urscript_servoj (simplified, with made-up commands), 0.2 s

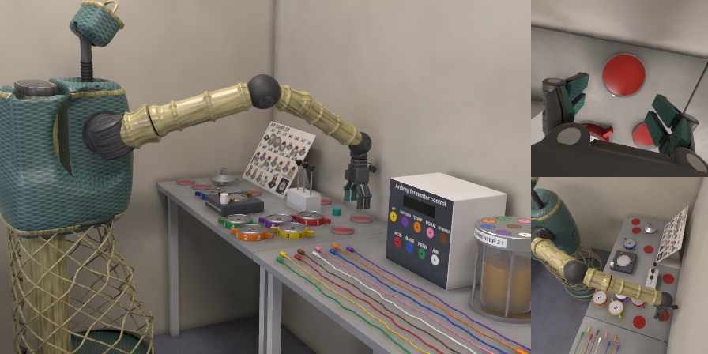R joints 113 26 24 61 -37 -60 17, 950 -407 71, 0 1 -100, -18 -98 -1, 99. Torso joints 571. Base. Camera -618 -2487 780, 48 85 -23, 87 -49 2
servoj([1.9787, 0.4539, 0.4168, 1.0585, -0.6489, -1.0506, 0.2927])
rq_move(30)
set_torso([0.571])
set_base([0.000, 0.000, 0.0000])

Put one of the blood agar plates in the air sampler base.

servoj([1.9385, 0.4526, 0.4388, 1.0003, -0.6560, -1.0612, 0.1964])
set_base([0.000, 0.000, -0.0001])
